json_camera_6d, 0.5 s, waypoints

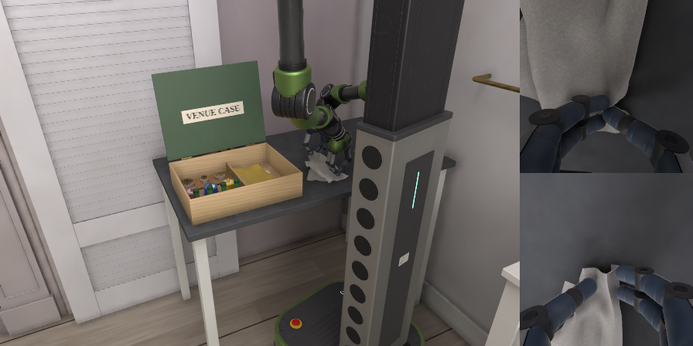R 232 -93 1623, 3 89 46, 90 -23 37, 18, tips 0 -18 145, 12 18 146, -12 17 147. L 300 -9 1479, 4 89 46, 91 -22 34, 0, tips 0 5 142, 12 -5 144, -12 -7 145. Base. Camera 715, -4 -88 -46
{"right": {"position": [0.232, -0.093, 1.623], "rotation": [-0.434, -0.401, 0.806, 0.900, -0.227, 0.372], "gripper": 0.018, "thumb": [0.000, -0.018, 0.145], "index": [0.012, 0.018, 0.146], "middle": [-0.012, 0.017, 0.147]}, "left": {"position": [0.300, -0.009, 1.479], "rotation": [-0.406, -0.408, 0.818, 0.913, -0.221, 0.343], "gripper": 0.000, "thumb": [0.000, 0.005, 0.142], "index": [0.012, -0.005, 0.144], "middle": [-0.012, -0.007, 0.145]}, "base": [0.000, 0.000, 0.000]}

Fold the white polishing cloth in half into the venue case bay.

{"right": {"position": [0.232, -0.093, 1.623], "rotation": [-0.434, -0.401, 0.807, 0.900, -0.227, 0.372], "gripper": 0.001, "thumb": [0.000, -0.009, 0.145], "index": [0.012, 0.010, 0.146], "middle": [-0.012, 0.007, 0.147]}, "left": {"position": [0.300, -0.009, 1.479], "rotation": [-0.406, -0.408, 0.818, 0.913, -0.221, 0.343], "gripper": 0.000, "thumb": [0.000, -0.017, 0.128], "index": [0.012, 0.013, 0.134], "middle": [-0.012, 0.012, 0.134]}, "base": [0.000, 0.000, 0.000]}
